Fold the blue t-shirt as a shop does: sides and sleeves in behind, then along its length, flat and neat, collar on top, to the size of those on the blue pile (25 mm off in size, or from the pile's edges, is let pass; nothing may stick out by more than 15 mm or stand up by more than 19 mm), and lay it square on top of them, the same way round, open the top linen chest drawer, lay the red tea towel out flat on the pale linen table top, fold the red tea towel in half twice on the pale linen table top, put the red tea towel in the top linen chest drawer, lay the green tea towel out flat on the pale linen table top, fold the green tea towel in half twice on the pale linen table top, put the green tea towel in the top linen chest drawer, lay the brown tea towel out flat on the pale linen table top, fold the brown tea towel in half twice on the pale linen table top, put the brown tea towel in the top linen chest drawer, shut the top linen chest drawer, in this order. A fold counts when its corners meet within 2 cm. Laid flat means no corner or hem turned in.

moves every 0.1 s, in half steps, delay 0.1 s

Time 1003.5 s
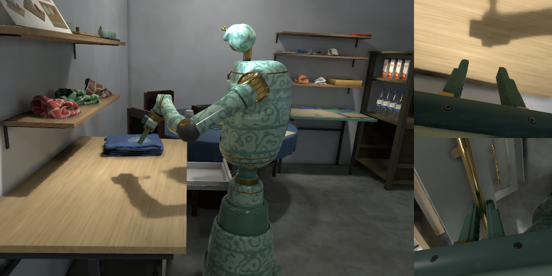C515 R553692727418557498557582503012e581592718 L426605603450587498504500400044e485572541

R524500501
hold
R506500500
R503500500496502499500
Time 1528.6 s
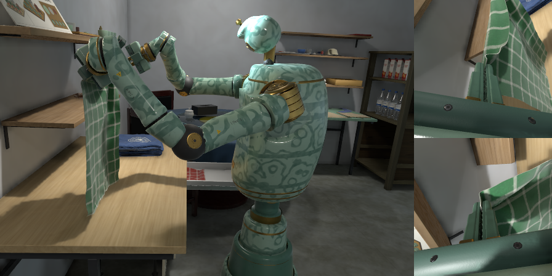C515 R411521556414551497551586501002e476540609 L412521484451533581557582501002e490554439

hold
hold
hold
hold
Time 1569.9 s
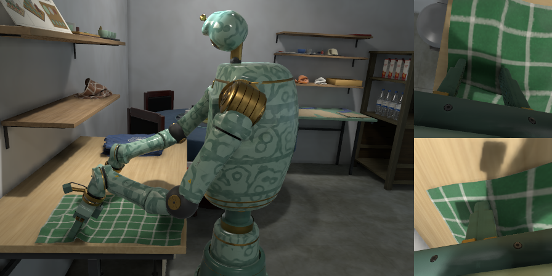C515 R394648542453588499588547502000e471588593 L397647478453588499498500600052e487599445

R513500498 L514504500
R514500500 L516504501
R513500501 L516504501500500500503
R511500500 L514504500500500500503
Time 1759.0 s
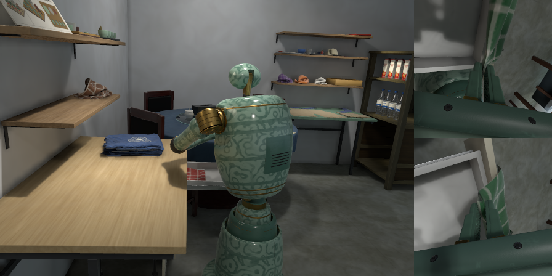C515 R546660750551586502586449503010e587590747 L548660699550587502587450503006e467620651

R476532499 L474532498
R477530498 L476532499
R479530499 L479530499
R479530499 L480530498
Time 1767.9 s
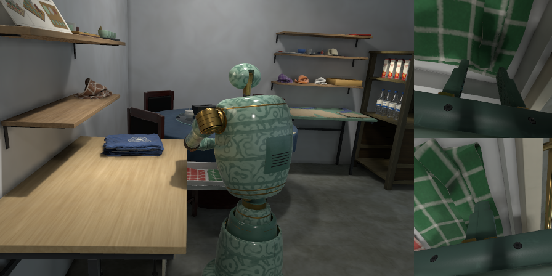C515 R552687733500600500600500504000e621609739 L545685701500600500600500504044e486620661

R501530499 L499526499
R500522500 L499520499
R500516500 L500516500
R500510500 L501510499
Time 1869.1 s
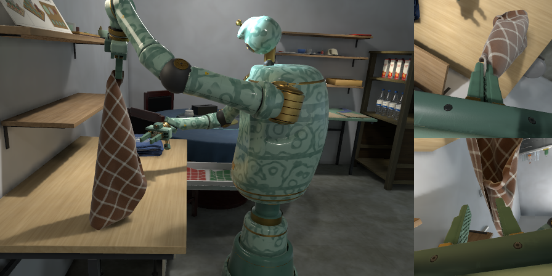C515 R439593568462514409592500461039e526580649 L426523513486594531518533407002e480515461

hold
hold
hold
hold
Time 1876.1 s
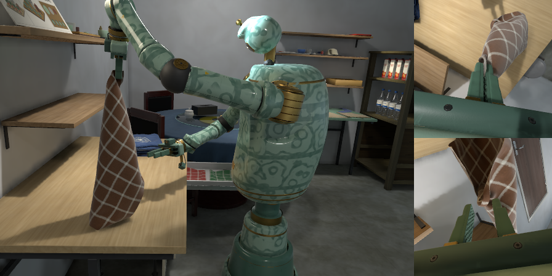C515 R448602546437506423576482437029e534592639 L426523513486594531518533407002e480515461

R492500517487478490500
R488498510486476489500
R486496506484474491500
R486496503484474491500
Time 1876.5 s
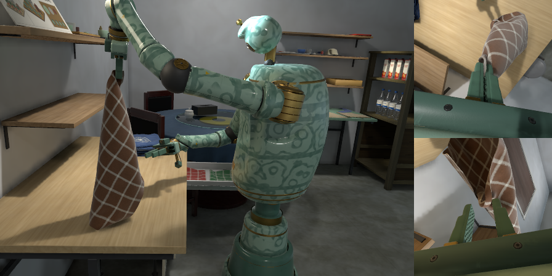C515 R445603549451502413583470453029e535597631 L426523513486594531518533407002e480515461

R489496500486474489500
R487496499487476490500
R487496496487478490500
R486496495488478492500
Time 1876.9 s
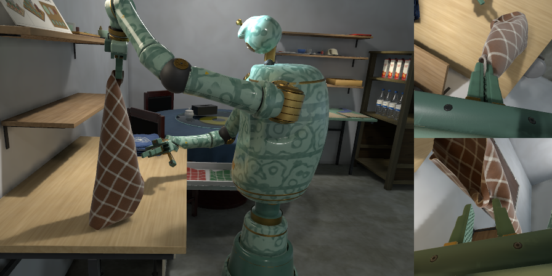C515 R442602549467495406587459472029e526597627 L426523513486594531518533407002e480515461

R486496495490478490500e458498469
R486496495490480490500e459500459
R484496493490480490497e456496456
R486496492488478492500e452492455
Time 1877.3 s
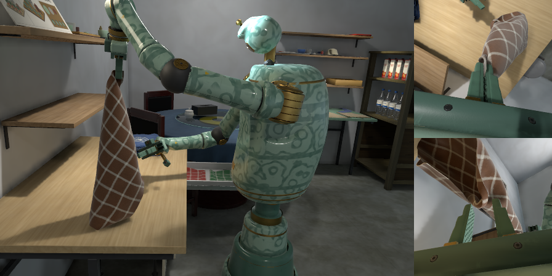C515 R439601548481488402587452489029e517596619 L426523513486594531518533407002e480515461

R484496491487478490500e449488452
R484494488488480492500e448482450
R483492486488480492500e444474449
R484494485490480490500e438464444
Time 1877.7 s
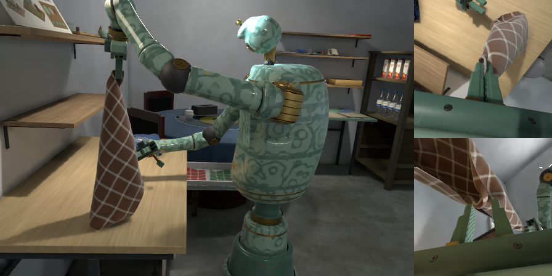C515 R436600546496480402584446507026e506592609 L426523513486594531518533407002e480515461

R485496483490480490500e436456445
R493496487494486494500e457466464
Re485488486
hold
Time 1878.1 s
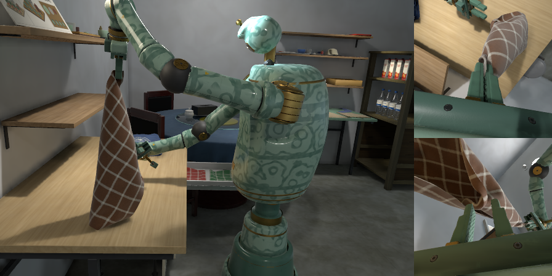C515 R433599544506474404579442520026e497586601 L426524513487594531518533407002e480515461

hold
hold
hold
hold
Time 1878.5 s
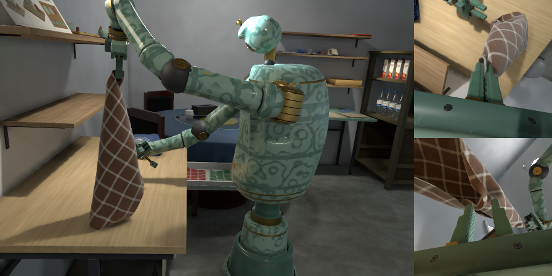C515 R433599544506474404579442520026e497586601 L426523513486594531518533407002e480515461

hold
hold
hold
hold
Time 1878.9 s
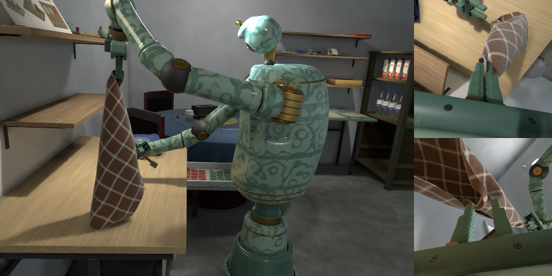C515 R433600544506474404579442520026e497586601 L426523513486594531518533407002e480515461

hold
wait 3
R503494489
R504490476e508510486
R503490470e511512477
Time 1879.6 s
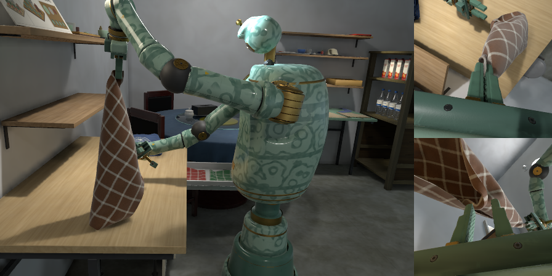C515 R433599542506474404579442520026e498587600 L426523513486594531518533407002e480515461

R504490473e509512476
R504490473e509510476
R504490473e509508476
R504488473
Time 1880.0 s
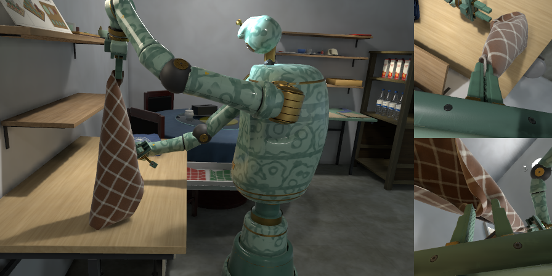C515 R434597536506474404579442520026e500589594 L426523513486594531518533407002e480515461

R502488472
R503490470
R504490473
R504494484
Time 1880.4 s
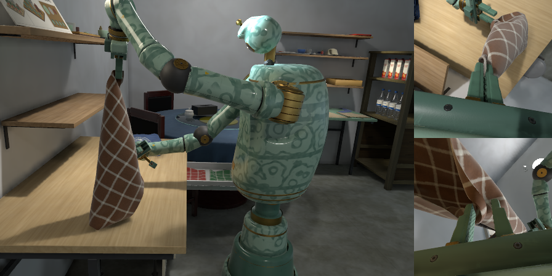C515 R434595530506474404579442520026e501590591 L426523513486594531518533407002e480515461

hold
hold
R501500501500502500493
hold
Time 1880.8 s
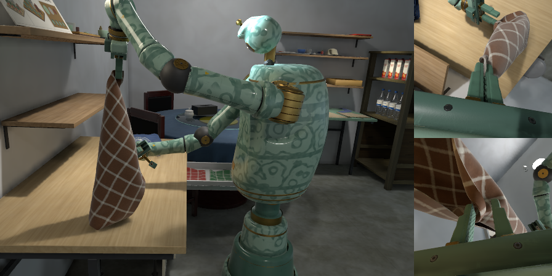C515 R435594529506474404579442520026e501590591 L426523513486594531518533407002e480515461

hold
R500498500
R500498500500500500491
hold
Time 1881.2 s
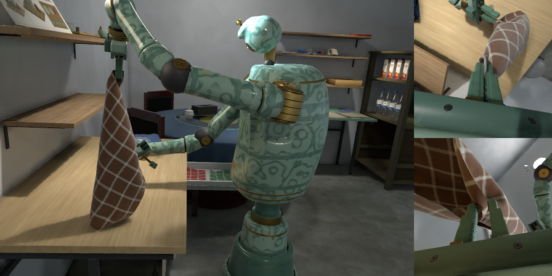C515 R434595529505474403579442519010e501591591 L426523513486594531518533407002e480515461

R501498499500500500490
hold
hold
hold
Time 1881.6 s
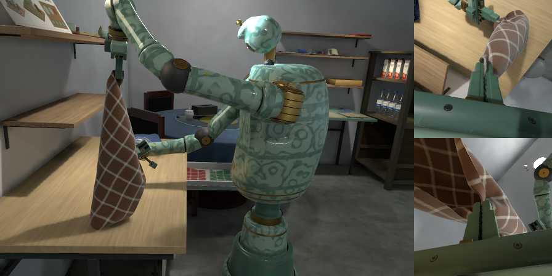C515 R434594529505474403579442519002e501591591 L426523513486594531518533407002e480515461

hold
hold
hold
hold
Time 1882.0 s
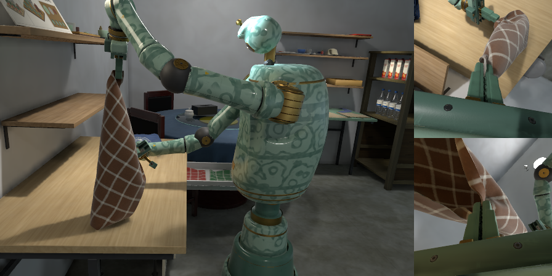C515 R434594529505474403579442519002e501591591 L426523513486594531518533407002e480515461

hold
hold
hold
hold
R500492511503500506500 L501496496506492497500
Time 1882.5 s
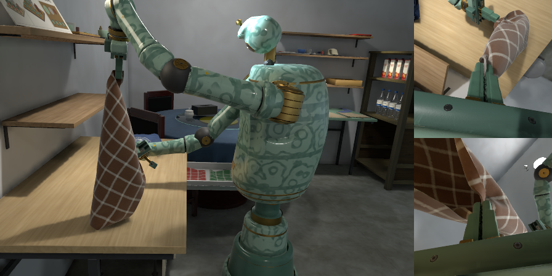C515 R434594529505474403579442519002e501591591 L426523513486594531518533407002e480515461

R498486523507502510500 L501494493508484494500
R496482527510504512500 L503492491510480493500
R496482524510504512500 L501490493511480491500
R496482524510502512500 L500490492511480491500
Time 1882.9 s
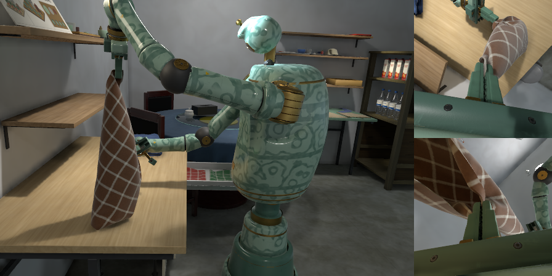C515 R434592533505480402583447515002e502591596 L426522512487593535529538412002e480515458

R496480524510502512500 L500492489511478491500
R496480524510504512500 L501492487510478493500
R496480521509504511500 L501492487510480493500
R496478521509504511500 L501492487511480491500
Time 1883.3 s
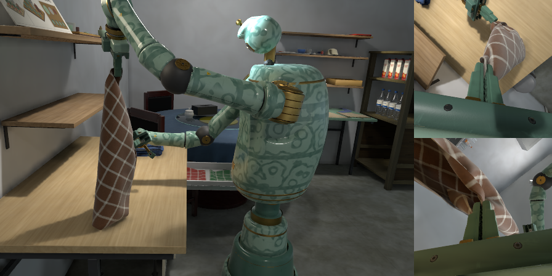C515 R432588538504488401588454509002e502591600 L426521509486590540545542421002e481515454

R496478521510504512500 L500494489511478491500
R495478520510504512500 L500494489510478493500
R495476520510504512500 L500494486510480493500
R495474517509504514500 L500494486511480491500
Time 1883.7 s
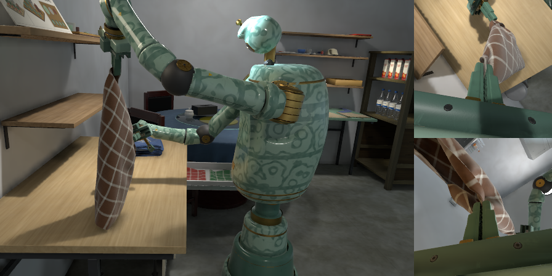C515 R431583543502496400592461503002e502590604 L426520507485588545559545433002e482515450

R496474516510504512500 L500494486511480491500
R495474514509502511500 L500494486511480491500
R495474514510502512500 L498494484511480491500
R495474514510502515500 L498494484513484493500
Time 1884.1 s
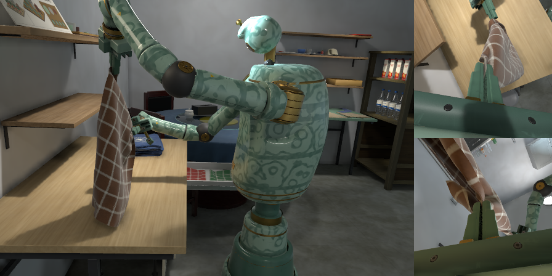C515 R430578546500503400595469499002e501588608 L426519504483585550571545446002e483516446

R496474513507500515500 L501494484515490493500
R496472513508500518500 L501494484517492494500
R495470511508500518500 L501494484517492494500
R495470511509498517500 L501494484517494494500
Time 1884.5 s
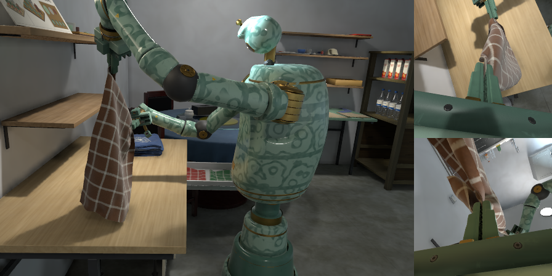C515 R428573549498510400598481497002e499586610 L425518500483580557577547457002e484519442

R495468511509498517500 L500494483520494494500
R496468510509500517500 L499494480520492494500
R496468510508500518500 L499494480517492494500
R496468510508498518500 L499494480517494494500
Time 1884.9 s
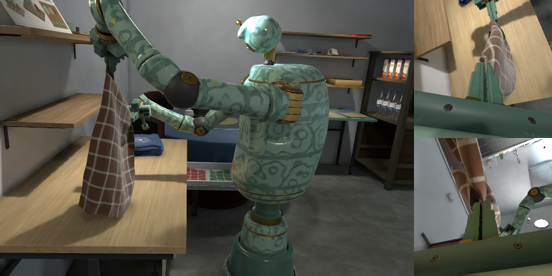C515 R427566551498516401600494497002e496582612 L425517496483572567581548468002e486522438

R495466511508498518500 L499494480517494494500
R493464510509500517500 L499494480517492494500
R495464509507500515500 L499492477517492494500
R495464509509500517500 L499492477520494494500
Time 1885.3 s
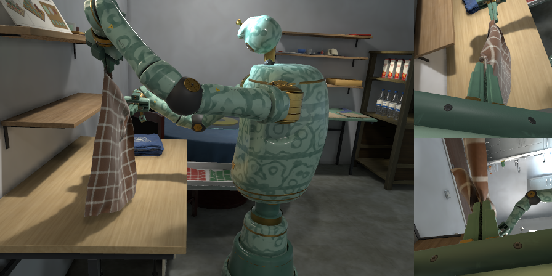C515 R425559553496521402600506497002e493577614 L425515492482565574585548478002e488526434

R495462509508498518500 L498494476520494494500
R493462507508498518500 L498496476517492494500
R493462507508500518500 L499496475517492494500
R494460506509500517500 L501494473518492495500
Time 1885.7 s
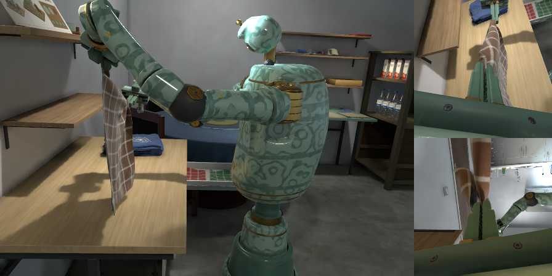C515 R424552555494526404598519499002e489572615 L424515487481555581588546489002e490530430

R496460504509500517500 L499494475518494495500
R493460504509498517500 L499494475517494494500
R493462504506498517500 L498496476517494494500
R497476503503500511500 L500496483
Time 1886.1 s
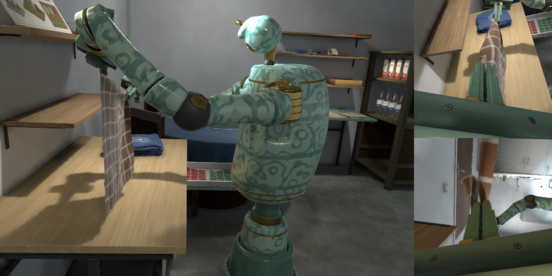C515 R422543556492531405595531502002e486566616 L424514482479545587590543499002e492533426

R500492500 L500498494504498498500
L501498501
R501498501500500500500
hold
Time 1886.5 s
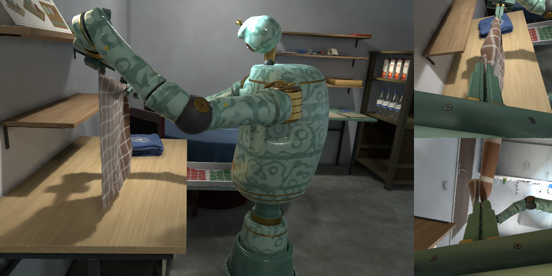C515 R422541556490532406594534502002e486565616 L423513480478542588591542502002e492534426

hold
hold
hold
hold
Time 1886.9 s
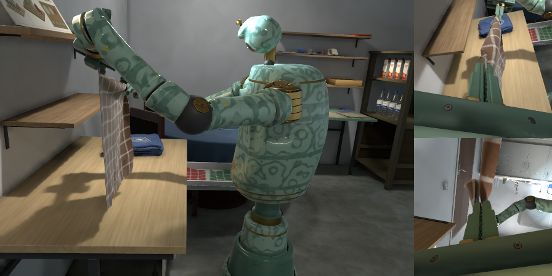C515 R422541556490532406594534502002e486565616 L423513480478542588591542502002e492534426

hold
hold
hold
hold
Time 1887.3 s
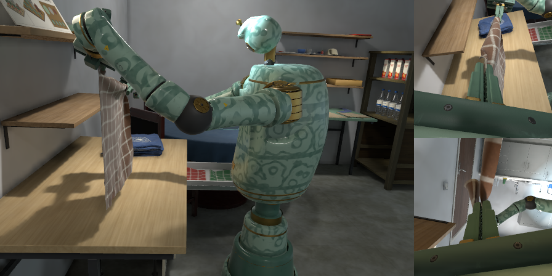C515 R422541556490532406594534502002e486565616 L423513480478542588591542502002e492534426

hold
hold
hold
hold
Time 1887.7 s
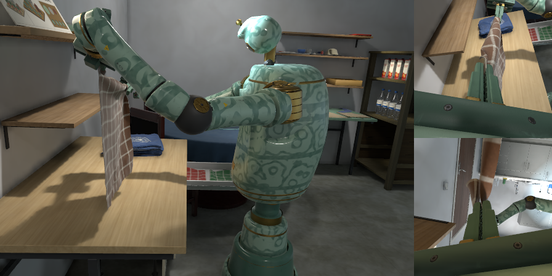C515 R422541556490532406594534502002e486565616 L423513480478542588591542502002e492534426

hold
hold
hold
hold
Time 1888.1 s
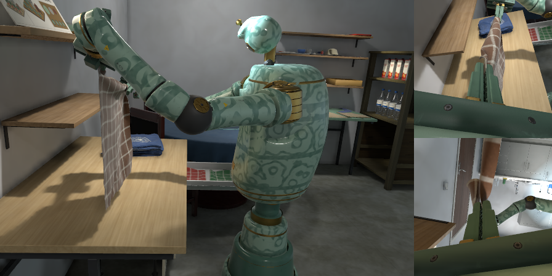C515 R422541556490532406594534502002e486565616 L423513480478542588591542502002e492534426

hold
hold
hold
hold
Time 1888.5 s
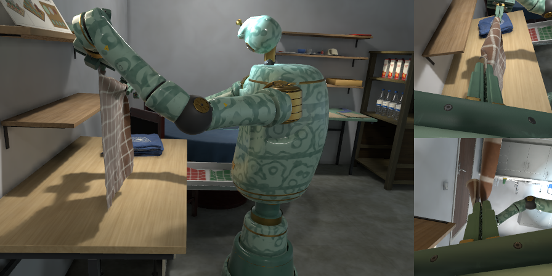C515 R422541556490532406594534502002e486565616 L423513480478542588591542502002e492534426

hold
hold
hold
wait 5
R500498500499498516500e501510487 L501498499500500508500e499512501
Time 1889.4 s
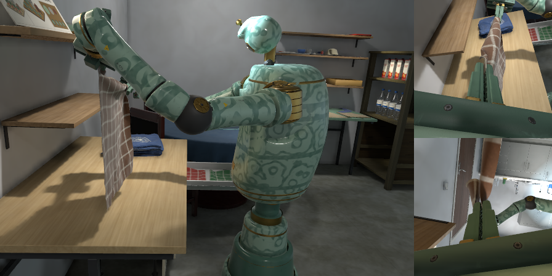C515 R422541556490532406594534502002e486565616 L423513480478542588591542502002e492534426

R501498501498496531500 L501498499500502517500
R501498501495496537500 L501498499502502521500
R500496500495496537500 L503496500503502520500
R501496501495496537500 L503496500503502520500
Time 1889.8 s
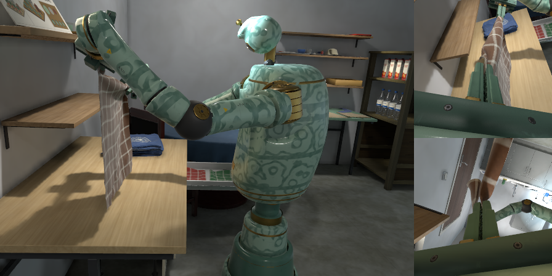C515 R422541556486526405583556503002e487570612 L424513480474538589584554501002e493538426

R501498501495496540500 L501498499502502521500
R501498501495496540500 L501498499502502521500
R500496500495494537500 L501498499503502520500
R500496500495494537500e502512474 L500498500503502520500
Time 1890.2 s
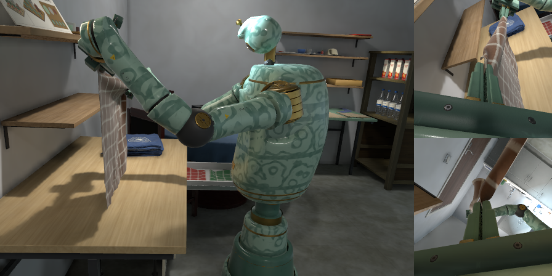C515 R422541556483519403564577504002e489574609 L424513480470533590575566501002e494542425

R501496501495496537500 L500498500503502523500
R501496501495496537500 L503496500503502523500
R501496501495496537500 L503496500502504521500
R501498501495496537500 L501498499502504521500
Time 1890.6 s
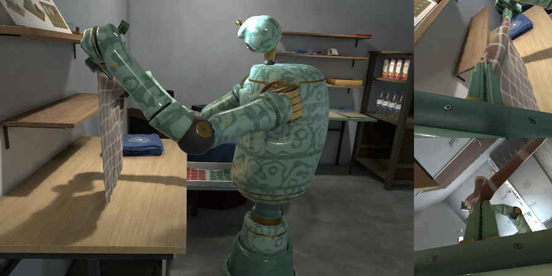C515 R422540557483510402540592503002e489576604 L424512480467526591564577501002e494547426

R501496501497496538500 L500498500502502521500
R501496501497496538500 L500498500503502520500
R503496500497496538500 L501496499502502521500
R503498500498496537500e497500477 L501498499502502521500
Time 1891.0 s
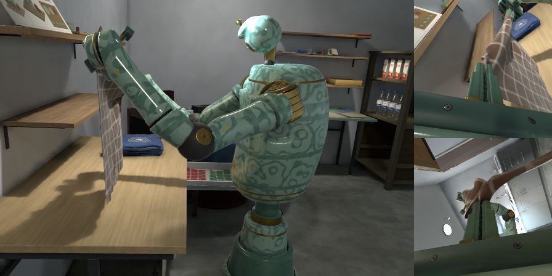C515 R422540557484503401513599501002e490578600 L423512480466519592551586501002e495551427

R501496501500496538500 L503498500502504521500
R501496501501496537500 L503498500501504520500
R501498501501496537500 L501498501501504520500
R501498501502496538500 L501498501499504521500
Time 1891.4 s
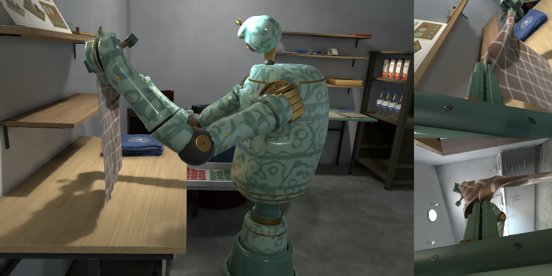C515 R422539557487499401486599501002e489577597 L424512480466514593538593500002e494554429

R503500500502496538500 L501500499501504520500
R503498500501496537500 L501498499502504521500
R501498501501496537500 L501498499502504521500
R501498501504496537500 L500498500501504520500
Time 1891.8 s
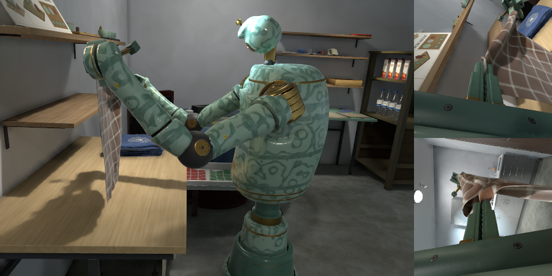C515 R422539557491497400459591501002e488576596 L423512479467508594523597500002e494557431

R501498501502496538500 L503500500501504520500
R501498501501496537500e491488489 L503500500501504523500
R501498501501496537500 L501500499501504523500
R500498500504496537500 L500498500501504520500
